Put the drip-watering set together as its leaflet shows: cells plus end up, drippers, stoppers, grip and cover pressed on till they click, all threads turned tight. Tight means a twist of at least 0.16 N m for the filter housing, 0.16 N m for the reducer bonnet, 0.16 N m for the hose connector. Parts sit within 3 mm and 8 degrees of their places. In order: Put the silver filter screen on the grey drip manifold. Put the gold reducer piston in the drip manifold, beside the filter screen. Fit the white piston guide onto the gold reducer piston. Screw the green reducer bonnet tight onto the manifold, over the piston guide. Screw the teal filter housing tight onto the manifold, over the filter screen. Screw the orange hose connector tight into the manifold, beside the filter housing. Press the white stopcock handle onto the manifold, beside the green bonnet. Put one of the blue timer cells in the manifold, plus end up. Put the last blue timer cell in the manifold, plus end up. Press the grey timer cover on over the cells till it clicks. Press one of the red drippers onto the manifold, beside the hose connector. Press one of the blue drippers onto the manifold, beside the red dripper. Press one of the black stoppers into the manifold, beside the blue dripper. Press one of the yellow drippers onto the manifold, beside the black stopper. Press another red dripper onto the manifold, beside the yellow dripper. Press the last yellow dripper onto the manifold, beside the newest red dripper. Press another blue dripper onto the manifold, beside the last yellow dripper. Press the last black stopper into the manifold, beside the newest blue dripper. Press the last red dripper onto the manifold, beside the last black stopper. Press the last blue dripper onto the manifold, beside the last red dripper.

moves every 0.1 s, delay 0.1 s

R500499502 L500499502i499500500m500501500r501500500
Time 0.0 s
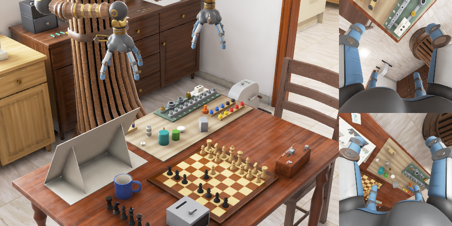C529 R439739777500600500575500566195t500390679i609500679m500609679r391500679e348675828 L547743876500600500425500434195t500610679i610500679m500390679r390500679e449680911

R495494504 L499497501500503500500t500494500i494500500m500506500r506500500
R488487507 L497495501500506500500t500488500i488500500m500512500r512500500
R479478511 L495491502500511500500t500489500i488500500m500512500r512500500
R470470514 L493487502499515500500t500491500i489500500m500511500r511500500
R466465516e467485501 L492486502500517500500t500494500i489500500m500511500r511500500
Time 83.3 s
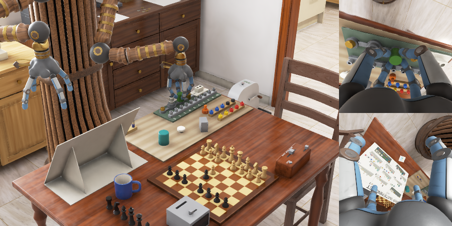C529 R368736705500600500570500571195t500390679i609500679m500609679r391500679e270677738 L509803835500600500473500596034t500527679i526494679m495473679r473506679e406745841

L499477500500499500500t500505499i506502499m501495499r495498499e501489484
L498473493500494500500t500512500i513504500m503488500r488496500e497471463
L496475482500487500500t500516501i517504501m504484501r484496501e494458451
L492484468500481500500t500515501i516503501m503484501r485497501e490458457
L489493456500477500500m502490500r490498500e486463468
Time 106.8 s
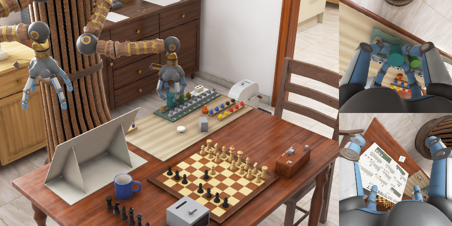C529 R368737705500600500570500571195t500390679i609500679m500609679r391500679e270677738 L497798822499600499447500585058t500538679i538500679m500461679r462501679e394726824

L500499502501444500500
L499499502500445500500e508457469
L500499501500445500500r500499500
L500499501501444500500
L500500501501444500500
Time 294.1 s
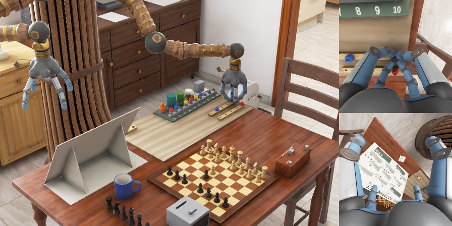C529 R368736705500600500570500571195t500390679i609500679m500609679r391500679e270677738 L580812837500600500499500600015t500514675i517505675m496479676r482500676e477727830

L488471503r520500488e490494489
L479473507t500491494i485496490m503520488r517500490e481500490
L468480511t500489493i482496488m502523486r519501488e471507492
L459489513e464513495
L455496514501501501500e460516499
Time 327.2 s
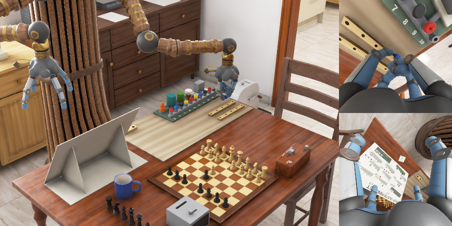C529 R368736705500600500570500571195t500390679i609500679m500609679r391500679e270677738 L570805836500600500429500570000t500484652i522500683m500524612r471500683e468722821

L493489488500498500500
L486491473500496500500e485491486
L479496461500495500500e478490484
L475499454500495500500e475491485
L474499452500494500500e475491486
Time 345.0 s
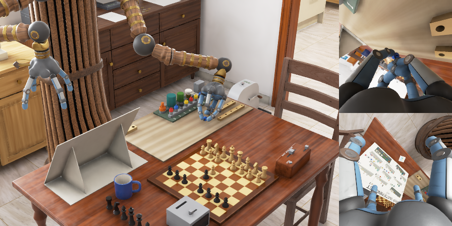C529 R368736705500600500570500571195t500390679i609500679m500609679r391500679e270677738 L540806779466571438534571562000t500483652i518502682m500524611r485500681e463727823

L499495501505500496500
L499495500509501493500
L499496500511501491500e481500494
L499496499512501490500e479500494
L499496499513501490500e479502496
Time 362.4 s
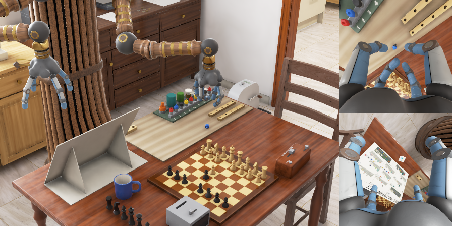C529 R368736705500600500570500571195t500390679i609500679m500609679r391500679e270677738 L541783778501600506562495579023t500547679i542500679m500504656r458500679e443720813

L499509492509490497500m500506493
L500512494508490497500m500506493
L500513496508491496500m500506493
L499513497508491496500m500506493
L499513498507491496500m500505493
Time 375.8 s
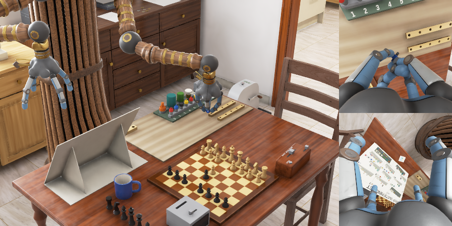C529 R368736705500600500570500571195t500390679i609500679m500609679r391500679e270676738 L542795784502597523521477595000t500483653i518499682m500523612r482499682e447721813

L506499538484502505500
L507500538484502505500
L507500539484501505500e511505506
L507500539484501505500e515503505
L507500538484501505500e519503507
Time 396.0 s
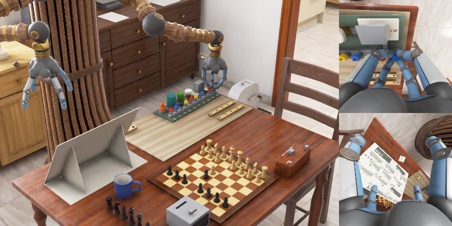C529 R368736705500600500570500571195t500390679i609500679m500609679r391500679e270677738 L556804861500600500496500600015t500517679i517500679m500482678r483500679e476695808

Lm500519489
Li477500486m500520488r522501487
hold
Lt500485491i476500485r523501486
Lt500484491i475501485m499521487
Li475501484r524502485
Lt500483490i474501484m499522486
Lm499523486r525502485
Li473500483r525502484
Lt500482489m500524485
Li472501482r526502483
Lm500525484r527502483
Lt500481489i471501481r527502482
Lr528502482
Lt500480488i470500480m499526483
L500500501
L500502501
L500503500
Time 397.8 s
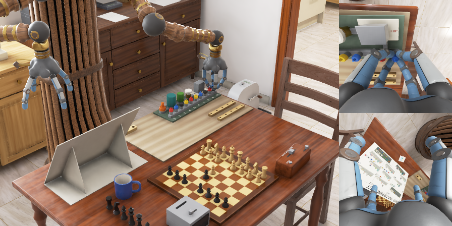C529 R368736705500600500570500571195t500390679i609500679m500609679r391500679e270677738 L556804861500600500496500600014t500516679i517500679m500482678r483500679e476695808

L500504500
L500506501
L500507501
L500508501
hold
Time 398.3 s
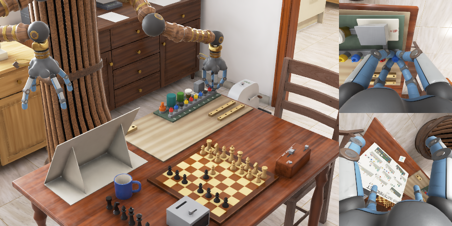C529 R368737705500600500570500571195t500390679i609500679m500609679r391500679e270677738 L556805861500600500496500600013t500516678i517500679m500482678r483500679e476696808

L500507500m500526483r529500481
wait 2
L500504500t500490495i484500492m500514493r515500492
L500501500t500501500i499500500m500501500r500501500
L500500500500500500500i501500500m500499500r499500500
L500498500t500501499i501500499m500499499r499500499e500495498
L500488501t500501499i501500499m500498499r498500499
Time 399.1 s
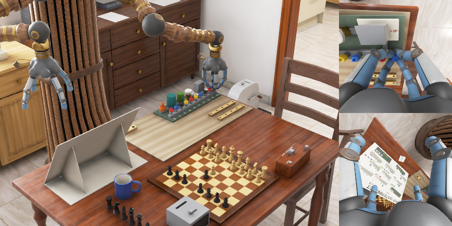C529 R368737705500600500570500571195t500390679i609500679m500609679r391500679e270677738 L556804861500600500496500600017t500518679i519500680m500481678r481500679e476696808

L500475502t500502499i502500499m500497499r498500499
L499461504t500509499i509500499m500491500r492500500e500480492
L499452507t500514500i514500500m500485501r487500501e502474491
L498449514t500517501i518500501m500481502r482500501e504475493
L497451521t500515501i516500501m500483502r483500501e508478497
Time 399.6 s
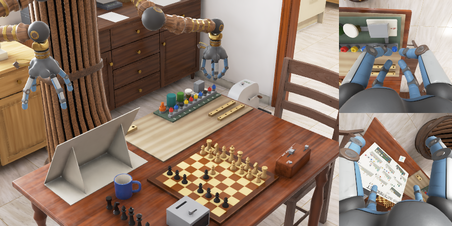C529 R368736705500600500570500571195t500390679i609500679m500609679r391500679e270677738 L556786863501600500496500600039t500529678i528500678m500471678r472500678e476687804

L497454527m500490500e512479500
L497457530m500496500r494500500e514482502
L498466526e513487503
L498476518e510491503
L499488510e505494501
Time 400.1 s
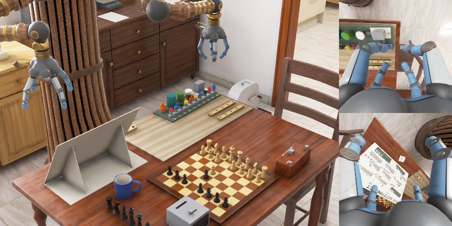C529 R368736705500600500570500571195t500390679i609500679m500609679r391500679e270677738 L555764875501600500496500600064t500541679i542500679m500458679r458500679e481676804

L500496504e502499501
Le500500500
hold
hold
hold
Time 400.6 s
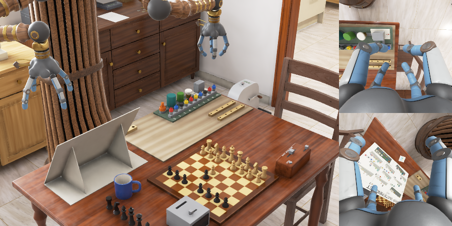C529 R368736705500600500570500571195t500390679i609500679m500609679r391500679e270677738 L554762877500600500496500600064t500541679i542500679m500458679r458500679e483675804

hold
hold
hold
hold
hold
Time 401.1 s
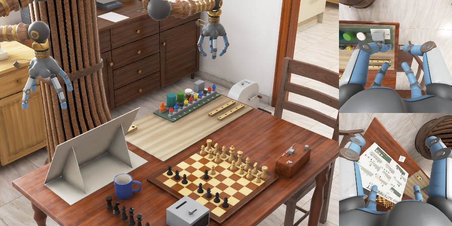C529 R368736705500600500570500571195t500390679i609500679m500609679r391500679e270677738 L554762877500600500496500600064t500541679i542500679m500458679r458500679e483675804

done
